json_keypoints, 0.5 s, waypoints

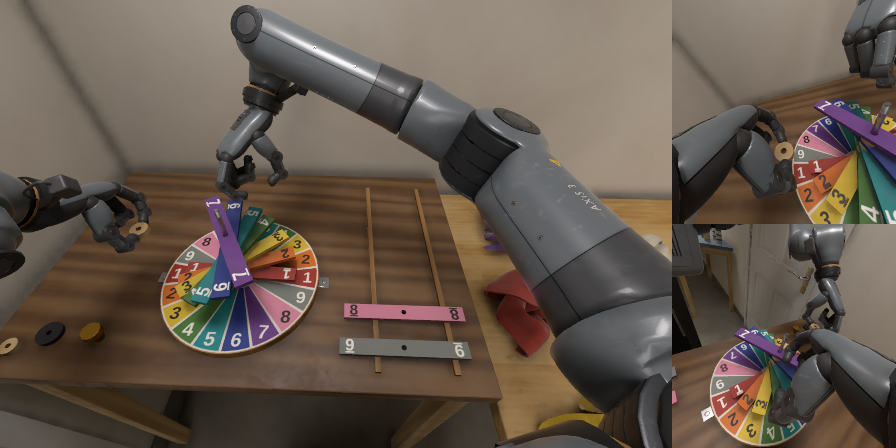R 547 27 187, -28 -14 -95, -33 94 -4, 24, tips 18 18 107, 26 74 109, 6 44 75, -13 40 66. L 521 228 156, -4 -31 -95, -100 0 4, 12, tips 17 -26 108, 26 -66 108, 6 -44 66, -13 -41 59. Base. Camera 129 -17 525, 67 -15 -72, -22 -98 0
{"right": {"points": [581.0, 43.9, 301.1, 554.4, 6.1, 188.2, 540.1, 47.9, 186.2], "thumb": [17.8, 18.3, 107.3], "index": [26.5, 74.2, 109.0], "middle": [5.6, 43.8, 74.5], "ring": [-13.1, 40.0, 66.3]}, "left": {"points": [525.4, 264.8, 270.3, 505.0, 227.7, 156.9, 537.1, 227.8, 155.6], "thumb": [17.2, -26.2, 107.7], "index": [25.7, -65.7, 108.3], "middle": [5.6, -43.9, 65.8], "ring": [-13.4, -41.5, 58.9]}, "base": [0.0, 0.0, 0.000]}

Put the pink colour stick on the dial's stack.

{"right": {"points": [495.4, -70.8, 257.2, 486.6, -114.4, 143.6, 457.4, -81.5, 141.8], "thumb": [17.7, 18.4, 107.2], "index": [26.6, 74.2, 109.0], "middle": [5.6, 43.9, 74.6], "ring": [-13.3, 40.0, 66.4]}, "left": {"points": [532.9, 156.8, 323.1, 506.7, 126.9, 209.4, 525.3, 119.6, 208.8], "thumb": [18.3, -29.3, 106.9], "index": [25.7, -62.2, 106.9], "middle": [5.6, -44.0, 66.5], "ring": [-13.3, -41.5, 58.9]}, "base": [0.0, 0.0, -0.001]}
